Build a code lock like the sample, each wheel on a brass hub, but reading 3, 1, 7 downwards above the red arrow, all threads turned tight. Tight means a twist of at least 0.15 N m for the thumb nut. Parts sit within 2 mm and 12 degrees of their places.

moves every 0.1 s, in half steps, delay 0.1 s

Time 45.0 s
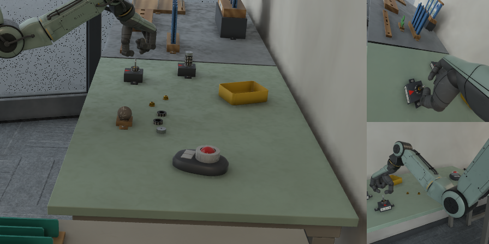C523 R468646737502600501572498569013t522534628i523579630m508553589r487549579e374626688

R552506410516534479500t500500501i500499500r500500501
R555524402516538475500t500501499i500498499
R557526405514536473500t500500501i500500501
R557526405513536471500
R554528406511538471500
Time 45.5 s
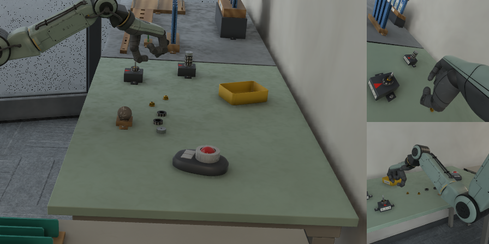C523 R483645715523597512587474543011t522535628i523578630m507553589r487548580e367630679

R552530410509538471500
R547532420504534472500t500500499
R533542447502522480500
R514546475501512490500
R505532490
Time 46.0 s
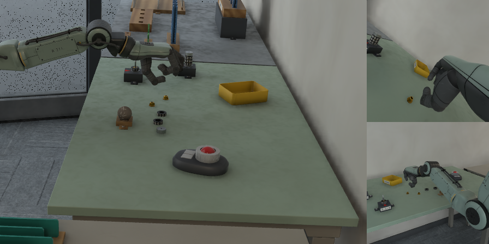C523 R497653693548587508586451514012t522535629i523578631m507553589r487549580e359633675

R502512498498502498500
R500504500
hold
R500500500
hold
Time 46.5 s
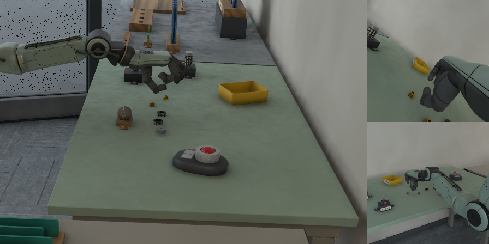C523 R497657691550586507586450512012t522535628i523578631m507553589r487549580e358634675

hold
R499504506497492516500
R497508512493482534500
R499510516490476543500
R496514518488474549500
R496518518486476549500
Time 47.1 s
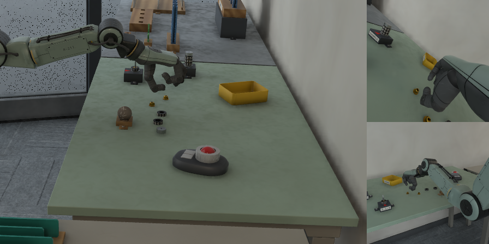C523 R495661695521598506593479529012t522535628i523578631m507553589r487549580e373628675

R497532516487480537500
R497542510492486525500
R498534504
R500516500
R498508500498500500500
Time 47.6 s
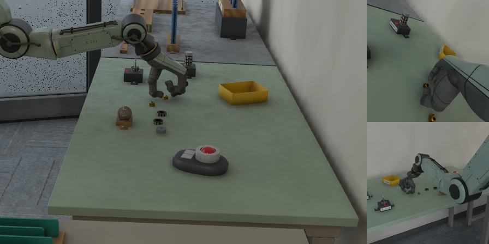C523 R494669697500600501592500540012t522535628i523578631m507553589r487549580e383622676

hold
hold
hold
hold
hold
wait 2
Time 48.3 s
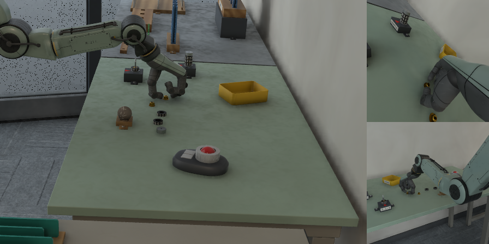C523 R494669697500600500592500540012t522535628i523578631m507553589r487549580e383622676

R502502500
hold
R500504500
R500506500
R500508500
R498510500
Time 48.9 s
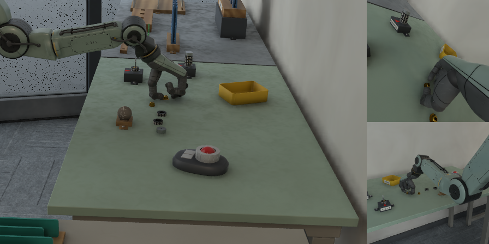C523 R494670697500600500592500540012t522535628i523578631m507553589r487549580e383622676

R500500500500500500500
hold
hold
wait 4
R498502500t500503500i500496500
Rt500505500i500495500
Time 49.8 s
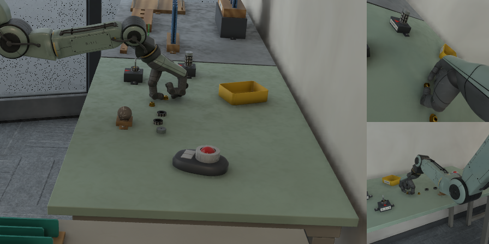C523 R494670697500600500592500540011t522535628i523577631m507553589r487549580e383622676

Ri500495500
Ri500495500
Ri501495500
Rt500501500i501495500
Rt500502500i500498500
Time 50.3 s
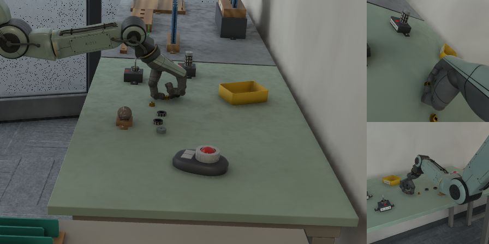C523 R494670697500600500592500540003t522540628i525570631m507553589r487549580e383622676

Rt501500500i500499499r500500499
Rt501502499i501497498m501500498r500500497
Rt501504498i501495497m501500496r500500496
Rr500500496
Rt500505499i500494498m500500496r500500497
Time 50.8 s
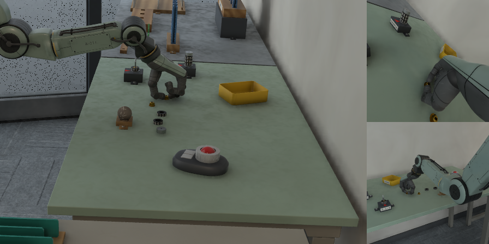C523 R494670697500600500592500540002t523540628i525570630m508553586r487549576e383622676

Rm500500496r500500497
Ri501494497m500500496r500500497
Rm500500496r500501497
R500496500m500500496r500501497
R500488500500500502500
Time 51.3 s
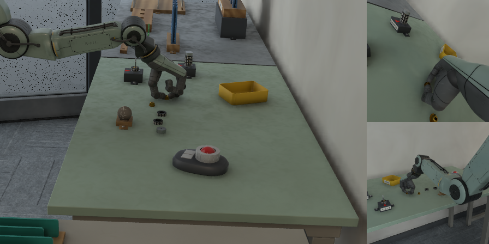C523 R494670697500600500592500540001t522541628i524569631m508553580r487549571e383622676

R498464502t501504499i501494498m500501497r500501497
R495432508500498500500t501505498
R479424534500488500500r500501498
R458436569500474500500r500501499
R442452591500466502500
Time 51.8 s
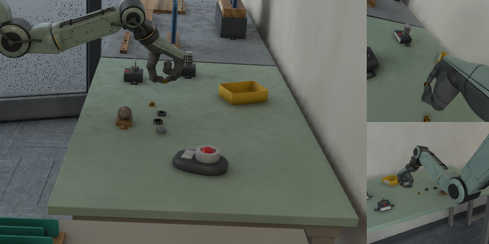C523 R489654704500600500587500548000t522541628i525567630m508554576r486551568e383622678

R437464599500464502500
R437468601500464502500
R435468601502462502500
R437478597502464502500
R444494589502468502500
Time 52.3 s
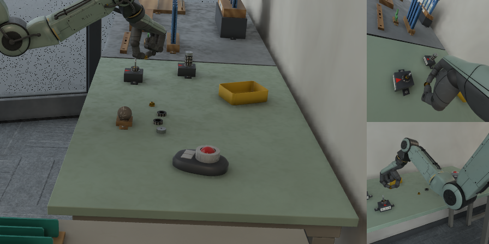C523 R474646729500600499569500573000t522541628i525567630m508554576r486551567e380623685

R460508563502478502500
R481518528500488500500
R495516506
R500508498502500502500
hold
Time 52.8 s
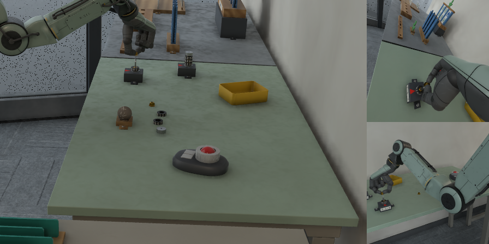C523 R467648740500600499558501582000t522541628i525567630m508554576r486551567e377624689

hold
hold
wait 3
R502504502
R504508502
R502510500
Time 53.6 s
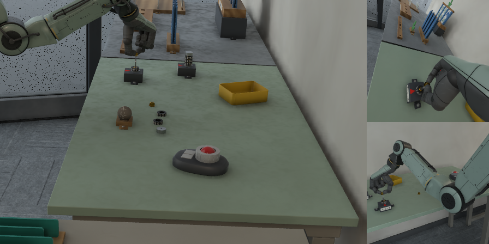C523 R467649740499600500558501581000t522541628i525567630m508554576r486551567e378624689

R500510500
R500510500
R500510500
R500512500
R500510500
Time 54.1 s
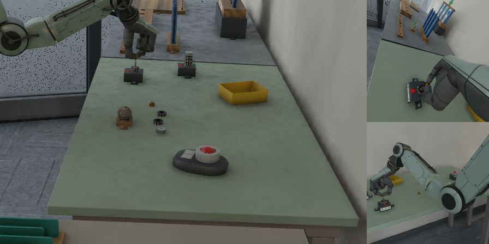C523 R467652740499600500558501581000t522541628i525567630m508554576r486551567e377624689

R500510500
R500510500
R500512500
R500514500
R500500500
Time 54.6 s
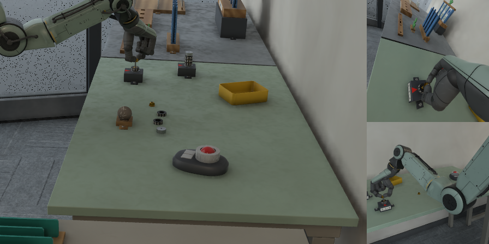C523 R467654740499600500558500581000t522541628i525567630m508554576r486551567e376624688

hold
hold
hold
hold
hold
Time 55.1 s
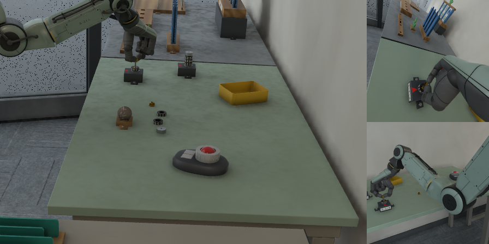C523 R467654740499600500558501581000t522541628i525567630m508554576r486551567e376624688

R500490502
R500480502
R500474500
R500476500
R500486500
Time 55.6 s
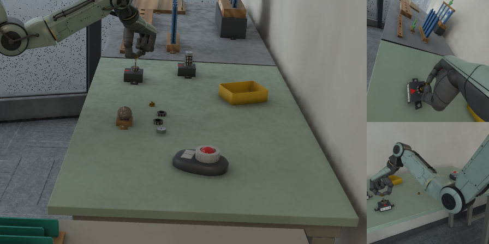C523 R467650740499600500558501581000t522541628i525567630m508554576r486551567e377624689

hold
hold
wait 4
R500500498
R500504498500498500500
R500508498
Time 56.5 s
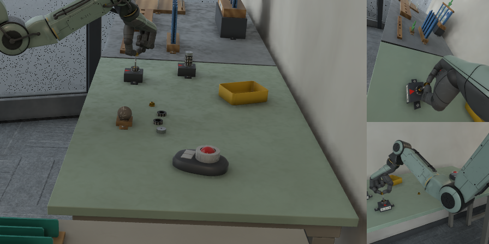C523 R467649740499600500558501582000t522541628i525567630m508554576r486551567e378623689

R500510498
R500512500
R500512500
R500510500
R500510500
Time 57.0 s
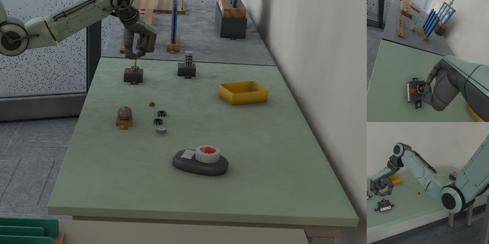C523 R467652739499600500557501582000t522541628i525567630m508554576r486551567e377624688

R500510500
R500510500
R500510500
R500512500
R500514500
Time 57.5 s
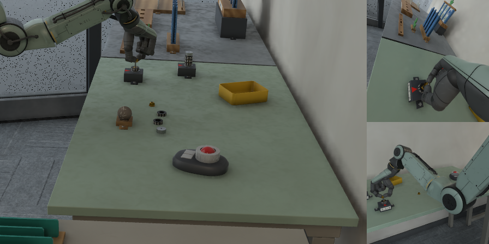C523 R467655739499600500557501582000t522541628i525567630m508554576r486551567e376624688

R500512500
R500512500
R500514500
R500514500
R500512502
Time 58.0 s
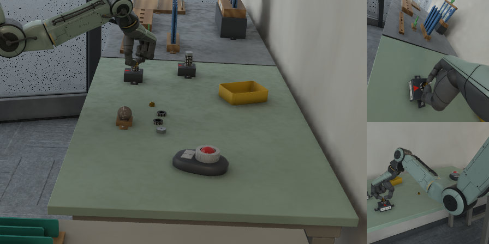C523 R467658739499600500557501582000t522541628i525567630m508554576r486551567e376625688

R500510502
hold
R500500500
hold
Rt502506498i501496498
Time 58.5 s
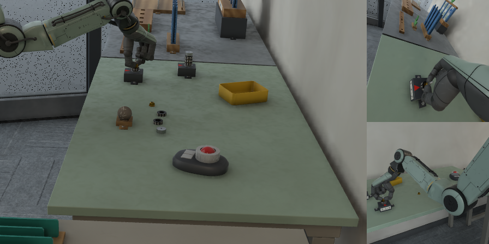C523 R467658739499600500557501582000t522541628i525567630m508554576r486551567e375625688

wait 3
Rt500504499i500497499
Rt500501500i500499500
Rt500499500i500501500
hold
Ri500501500
Rt500499500i500501500
Rt501497500i500504500
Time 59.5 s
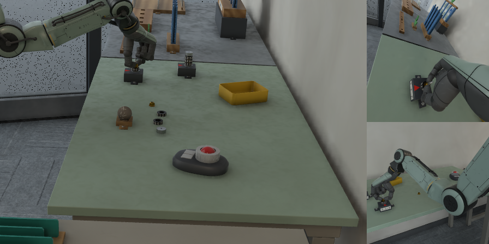C523 R467658739499600500557501582002t523540628i525568630m508554576r486551567e376625688

Rt500493501i499509500m500499504r500499503
Rt500495500m500500507r500498507
Rt499498500m500500507r500497508
Rt499502500i499501500m499500507r500499507
Rm499499506r500500505
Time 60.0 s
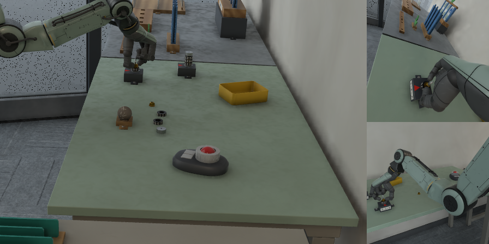C523 R467659739499600500557501582012t523534629i524577630m508553583r487549574e375625688

Rm500499505r500500503
Rm500500502
Rm500500501r500500501
R500498500t500497500i500502500
R500492500500500498500t500494500i499506500
R500480500t500493501i499506500
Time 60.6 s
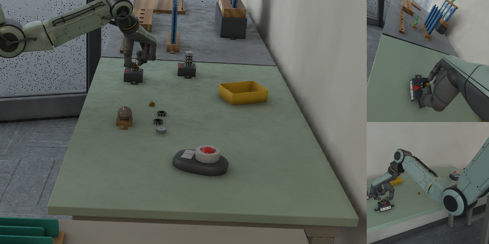C523 R467658739499600500557501582011t522535629i523578630m508552589r487549579e376625688

R498456500t500496500
R500434496500502498500
R511430471504510496500
R521440442508520495500
R530470414513530491500
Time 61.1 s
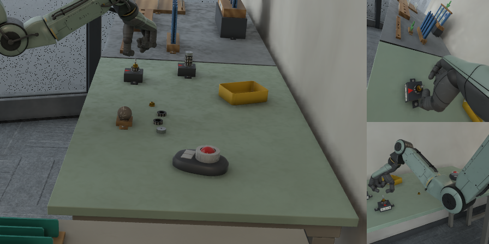C523 R469644735503600502562497579020t522529629i523584630m508552589r487549580e377624686

R533502397513536487500
R534516389513538485500
R536518389511540485500
R536518391510540483500
R536518391508540481500
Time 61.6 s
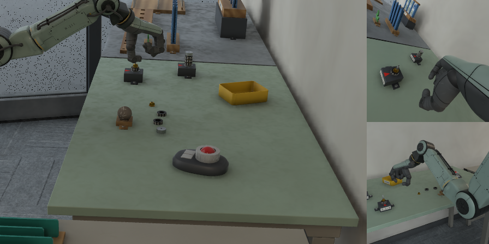C523 R478644710516598511582481555020t522529629i523584630m508552589r487549580e369629676

R536518391508540481500
R536518393506540480500
R536520393504540480500
R536520393502540478500
R533522397500540478500
